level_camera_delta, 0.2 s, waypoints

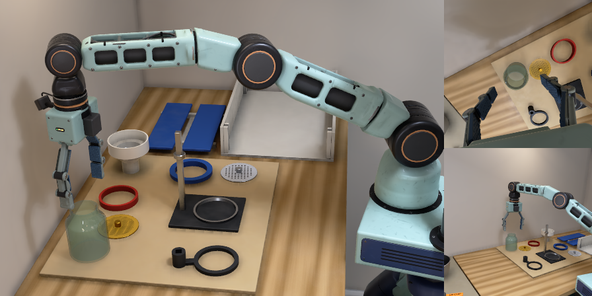R -301 749 1213, 0 100 -1, 34 1 94, 110. Camera 913, -1 48 88, 100 3 0

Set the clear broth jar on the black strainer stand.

R500500500500500500500
